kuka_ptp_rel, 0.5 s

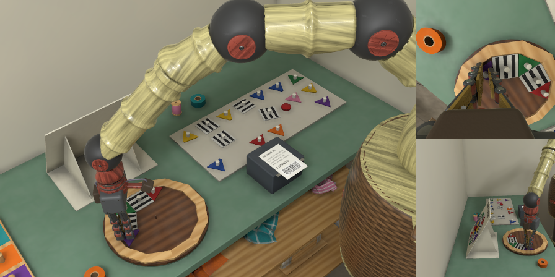R joints -33 52 28 60 0 40 -5, 627 382 43, 0 0 -100, 61 -79 0, 11. Torso joints 369. Camera -24 866 1066, 44 -58 -68, -82 -57 -5

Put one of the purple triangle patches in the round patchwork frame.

PTP_REL {A1 -0.02, A2 2.06, A3 -3.34, A4 1.32, A5 -0.19, A6 -0.33, A7 0.17}
GRIP(23.9)
